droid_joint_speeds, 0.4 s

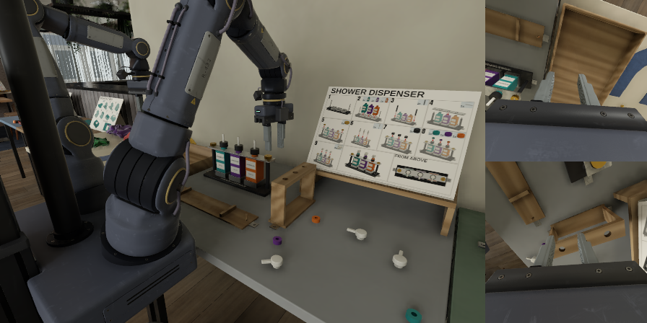R joints -23 28 -19 90 -15 68 120, 482 -200 216, -2 -5 -100, 95 -30 0, 37. L joints 20 1 19 104 -21 75 15, 372 298 280, 0 0 -100, -19 98 0, 38. Torso joints 514. Base. Camera -163 -608 444, 72 60 -35, 63 -77 -2

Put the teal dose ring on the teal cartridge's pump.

[0.34, -0.28, -0.18, 0.39, -0.13, -0.30, -0.42, 0.67, 0.00, 0.00, 0.00, 0.00, 0.00, 0.00, 0.00, 0.65, 0.000, 0.000, 0.000, 0.000]
